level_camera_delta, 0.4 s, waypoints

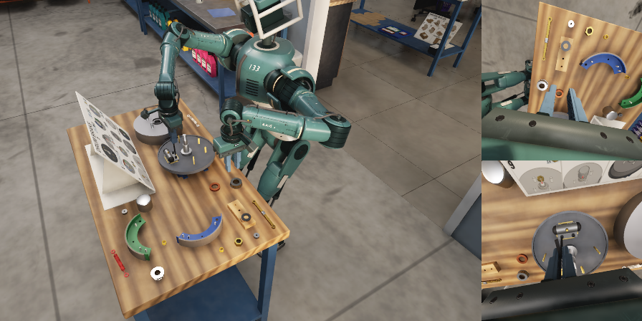R -253 793 1010, 0 100 0, -55 0 83, 4. L -22 740 803, 0 100 1, -86 1 -50, 22. Base. Camera 947, 0 67 75, 100 -1 0

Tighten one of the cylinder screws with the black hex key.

R500505500500491500496 L500500500 B500500500
